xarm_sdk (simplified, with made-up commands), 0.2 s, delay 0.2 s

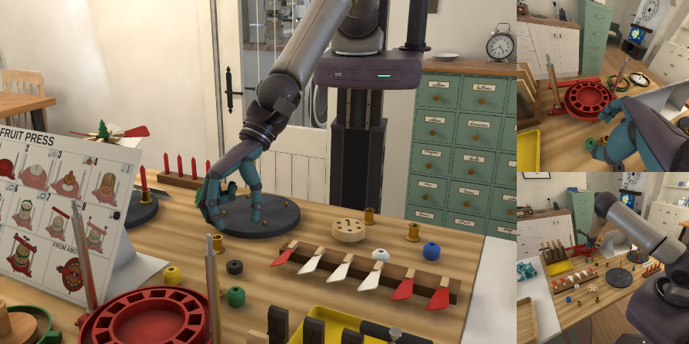R 763 -97 167, 32 24 -92, 59 -81 0, 47, tips 15 16 124, 24 78 126, 6 78 125, -10 40 66, -21 39 60. Base. Camera 1442 183 537, -88 -31 -36, -32 95 -3
arm.set_servo_cartesian([763.0, -96.9, 167.2, -179.7, -23.3, 35.8])
arm.set_gripper_position(415)
arm.move_thumb(15.2, 15.8, 124.4)
arm.move_index(23.6, 77.5, 125.7)
arm.move_middle(6.0, 78.0, 125.2)
arm.move_ring(-9.9, 40.1, 66.3)
arm.move_little(-21.4, 38.8, 59.8)
base.move(0.0, 0.0, 0.0)

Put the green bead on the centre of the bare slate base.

arm.set_servo_cartesian([778.0, -101.1, 70.6, -180.0, -24.9, 32.7])
arm.set_gripper_position(419)
arm.move_thumb(15.3, 15.5, 124.5)
arm.move_index(23.6, 77.7, 125.8)
arm.move_middle(5.9, 78.1, 125.2)
arm.move_ring(-10.0, 40.2, 66.8)
arm.move_little(-20.9, 38.5, 59.3)
base.move(0.0, -0.1, 0.0)
